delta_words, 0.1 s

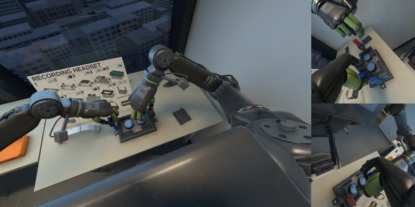R -41 409 209, 0 100 0, -66 0 -75, 41, tips 14 19 125, 24 75 126, 7 74 125, -10 40 66, -21 39 60. L -200 463 199, 4 100 2, -91 4 -40, 13, tips 16 -31 124, 24 -58 126, 7 -60 124, -10 -43 56, -22 -42 51. Base. Head -20 58. Camera 622, 0 85 53, 100 0 0

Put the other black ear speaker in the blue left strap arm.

R right 0 tipaway 0 open 1t500500500i500500500m500500500r500500499l500500500 L down 25 tipaway 0 close 13t500490497i499506499m499503499r500500500l500500500
